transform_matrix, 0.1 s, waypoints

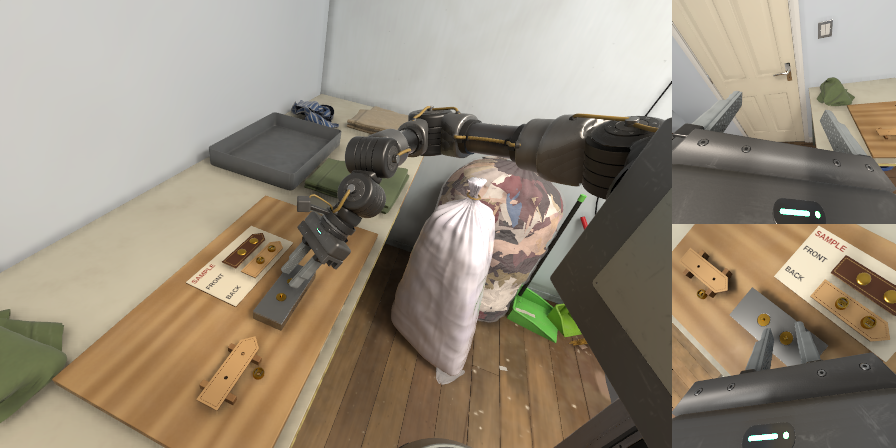R 552 -232 909, 53 35 -77, 55 -83 0, 31. L 484 421 1275, 97 -16 -17, -22 -89 -40, 110. Camera 488 237 1400, -1 -80 -60, -99 -9 13
right matrix: 0.646 0.550 0.529 0.552 0.428 -0.835 0.346 -0.232 0.632 0.002 -0.775 0.909; gripper: 0.031
left matrix: 0.084 -0.218 0.972 0.484 -0.429 -0.889 -0.162 0.421 0.900 -0.403 -0.169 1.275; gripper: 0.110

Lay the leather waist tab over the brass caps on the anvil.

right matrix: 0.645 0.554 0.526 0.556 0.430 -0.832 0.349 -0.220 0.631 0.001 -0.776 0.925
left matrix: 0.084 -0.218 0.972 0.483 -0.429 -0.889 -0.162 0.421 0.900 -0.403 -0.168 1.275
